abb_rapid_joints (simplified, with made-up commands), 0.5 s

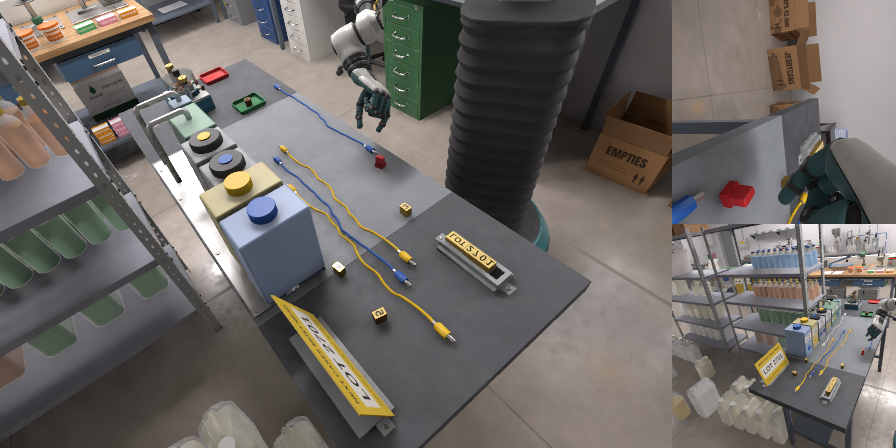R joints -13 52 119 75 -48 -87, 425 -306 100, 64 -4 -77, 6 100 0, 24, tips 15 20 125, 15 74 126, 6 43 74, -10 41 66, -21 39 60. Torso joints 443. Base. Camera 1220 43 685, -57 -37 -74, -41 90 -14
MoveAbsJ [-13.1,51.7,118.7,75.2,-48.2,-86.7], v10, fine, tool0;
g_MoveTo 23.6;
Set_thumb [14.8,20.0,124.6];
Set_index [15.2,74.0,125.6];
Set_middle [6.0,43.2,74.1];
Set_ring [-9.6,40.6,65.9];
Set_little [-21.4,38.6,59.8];
Set_torso [442.8];
Set_base [0.0,0.0,0.0];

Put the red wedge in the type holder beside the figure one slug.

MoveAbsJ [-8.6,27.8,119.6,47.1,-59.2,-75.6], v300, fine, tool0;
Set_thumb [14.7,20.1,124.6];
Set_index [15.2,74.2,125.5];
Set_middle [5.9,43.4,74.3];
Set_ring [-9.6,40.6,66.1];
Set_little [-20.8,38.8,59.6];
Set_base [0.2,0.0,0.0];
